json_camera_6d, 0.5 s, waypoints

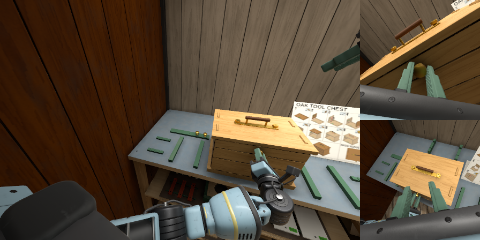R 401 -141 367, -21 28 94, 95 -16 26, 34. L 322 137 569, 25 -51 83, 69 69 22, 24. Base. Head 30 31. Camera 599, 0 -86 -51
{"right": {"position": [0.401, -0.141, 0.367], "rotation": [-0.220, -0.946, 0.237, 0.953, -0.157, 0.260], "gripper": 0.034}, "left": {"position": [0.322, 0.137, 0.569], "rotation": [0.681, -0.517, -0.518, 0.690, 0.691, 0.218], "gripper": 0.024}, "base": [0.000, 0.000, 0.000], "head": [0.532, 0.537]}

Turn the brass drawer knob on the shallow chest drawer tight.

{"right": {"position": [0.401, -0.141, 0.367], "rotation": [-0.221, -0.946, 0.237, 0.953, -0.157, 0.260], "gripper": 0.034}, "left": {"position": [0.321, 0.138, 0.570], "rotation": [0.571, -0.613, -0.546, 0.784, 0.606, 0.138], "gripper": 0.000}, "base": [0.000, 0.000, 0.000], "head": [0.530, 0.538]}
